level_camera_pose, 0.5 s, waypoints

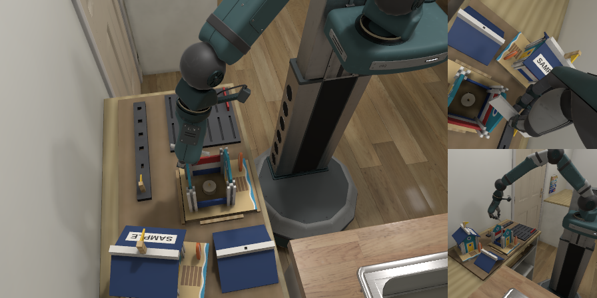R -68 628 418, -12 88 45, -22 42 -88, 3, tips 15 38 125, 21 55 126, 4 56 125. Base. Camera 1741, 0 83 56, 100 -1 0
R483657355488588545478542412003t500500500i500500500m500500500 B500500500

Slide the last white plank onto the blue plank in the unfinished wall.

R493668344478585549507551414000t501504498i500498499m500499499
